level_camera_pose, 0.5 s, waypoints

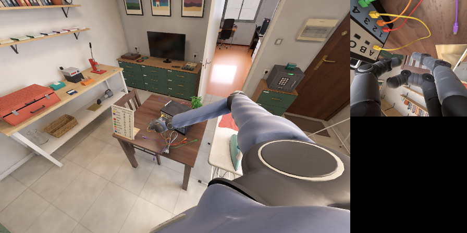R -199 814 776, -33 58 74, -79 26 -55, 3, tips 0 -29 169, 15 17 178, -15 -25 119. Base. Camera 1732, 0 69 72, 100 0 0
R450703444467558574421526445003t500500500i500500500m500500500 B500500500

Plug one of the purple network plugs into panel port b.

R449703443461561570464560428003t500499500i500499500
